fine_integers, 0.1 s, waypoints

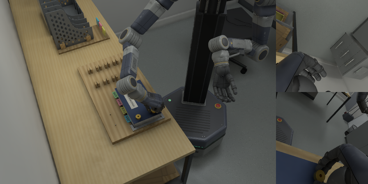R 481 -232 842, 0 0 -100, -31 95 0, 17, tips 14 30 124, 24 62 125, 6 62 125, -10 43 56, -22 42 51. L 459 103 980, 94 34 2, -4 6 100, 30, tips 15 -24 124, 21 -69 126, 4 -69 125, -13 -70 122, -28 -72 109. Base. Camera 1238 -129 1843, -64 -15 -75, -18 98 -3
48127,-23160,84234,-4966,31003,47,1703,1424,3001,12441,2350,6188,12548,612,6221,12491,-1019,4278,5566,-2202,4161,5073,45917,10268,97973,9545,14685,14234,2983,1517,-2425,12446,2097,-6904,12558,403,-6910,12531,-1253,-6983,12169,-2756,-7162,10895,0,0,0

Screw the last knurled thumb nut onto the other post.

48152,-23169,84134,3007,31259,-91,275,1625,4054,12137,2286,5576,12322,598,5643,12279,-1055,4228,5588,-2146,4132,5097,46000,10269,97929,9589,14714,14185,2993,1528,-2404,12448,2093,-6885,12555,405,-6916,12528,-1249,-6952,12165,-2765,-7175,10897,-65,-4,-4
